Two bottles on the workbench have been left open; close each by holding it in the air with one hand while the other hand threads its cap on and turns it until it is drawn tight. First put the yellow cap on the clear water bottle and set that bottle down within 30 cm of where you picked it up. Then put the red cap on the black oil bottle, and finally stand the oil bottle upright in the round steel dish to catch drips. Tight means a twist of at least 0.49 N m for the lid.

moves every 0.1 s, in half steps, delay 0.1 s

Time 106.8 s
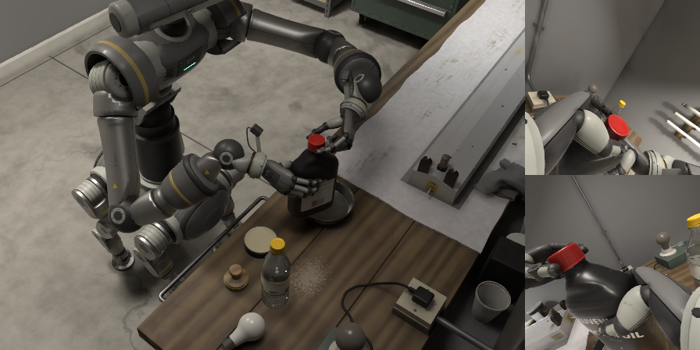C547 R534735462587532538540498409051t507506604i516569605m502570605r489570602l478571592e421766455 L536712463411531467466500594024t512488604i513440606m505462553r491464547l482465543e554721574

Lt501501500
Lt501505500i501496500r500500501
Lt500507500i500489499m500501504l500500502
Rl500499500 Lt500507500i499486499m500502506r500502505l500502504
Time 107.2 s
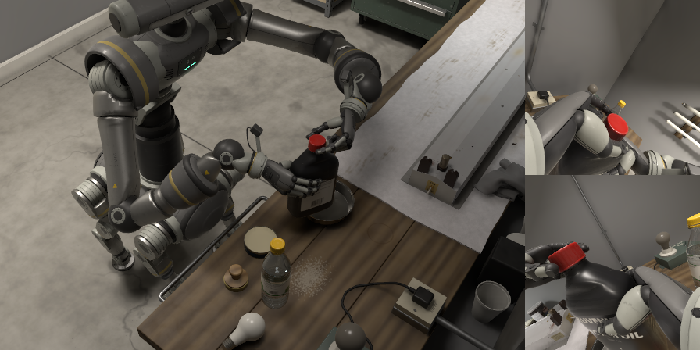C547 R535735462587532538540498409051t508506604i516569605m502570605r489570602l477570592e421766455 L536712463411531467466500594028t513490604i514437606m505462553r491464547l482465543e554721574

Lt500503500i499491499m500501507r500501503l500501503
Lt501500500i499498500m500500503r500502504l501502504
Lt500498500m500500503r500502503l501501503
Rt505539490l501498500 L502500501500492500500m500499504l501501503
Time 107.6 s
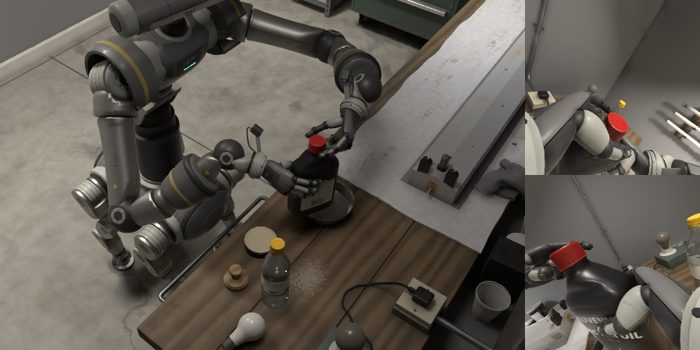C547 R535735462587532538540498409051t509506604i516569605m502570605r489570602l477570592e422765455 L536712463411531467466500594036t513494604i513427605m505464559r492466552l482467547e554721574

L503498503500478500500m500499505r500500502e511480533
L500496506500468500500m500499504l500500501
L498498506500464500500m500499503l500500501
L497500503500466500500r500499501
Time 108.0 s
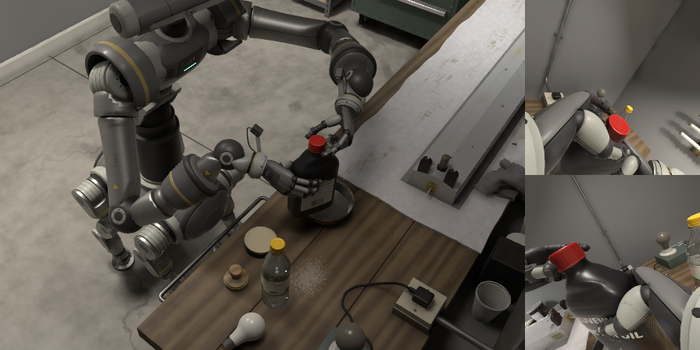C547 R535735462587532538541498409051t508506604i516569605m502570605r489570603l478570592e422766455 L537712463418531452450500586035t512493604i513428605m505463563r492467554l482467550e556717580

L497500503500470500500
L497500503500472500500
L496500505500478500500
L496498505500482500500e496466507
